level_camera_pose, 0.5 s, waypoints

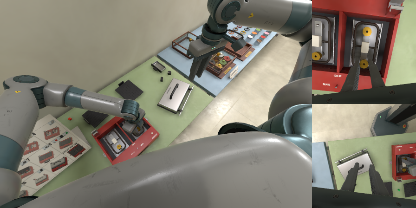R 171 400 362, 0 100 0, -87 -1 -49, 30. L -108 708 221, 0 100 0, 52 0 86, 25. Base. Camera 779, 0 87 49, 100 0 0
R543600341500600500413499451030 L473677305500600500552500586025 B500500500

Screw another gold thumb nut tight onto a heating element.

L473678305500600500552500586015
